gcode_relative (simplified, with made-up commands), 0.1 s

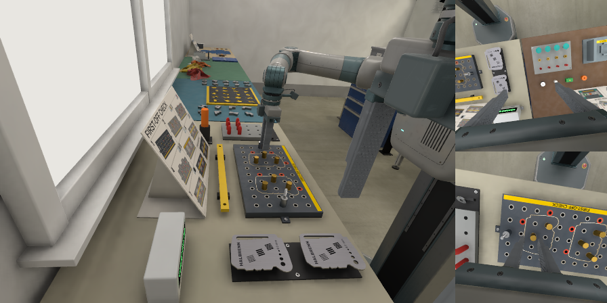R 517 -238 59, 0 0 -100, 0 100 0, 35. L 570 430 313, 0 0 -100, 0 100 0, 128. Base. Camera 746 581 485, -9 -87 -49, -100 7 6

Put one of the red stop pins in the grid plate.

T1 G91 G1 X6.5 Y-19.4 Z6.1
T2 G91 G1 X-0.2 Y0.4 Z0.0
